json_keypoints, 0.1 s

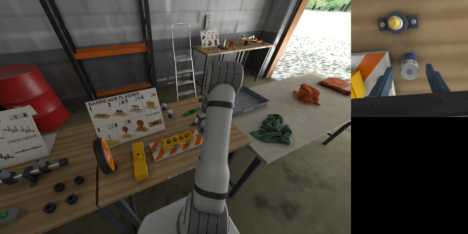R 523 -309 924, -1 0 -100, 2 -100 0, 58. Base. Camera 1 118 1559, 69 -29 -66, -38 -92 0
{"arm": {"points": [523.3, -308.5, 1043.9, 521.7, -269.8, 923.8, 523.5, -347.4, 923.9]}, "base": [0.0, 0.0, 0.000]}

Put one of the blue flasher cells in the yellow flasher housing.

{"arm": {"points": [523.0, -309.0, 1032.5, 521.6, -269.8, 912.6, 523.2, -347.4, 912.4]}, "base": [0.1, 0.0, 0.000]}
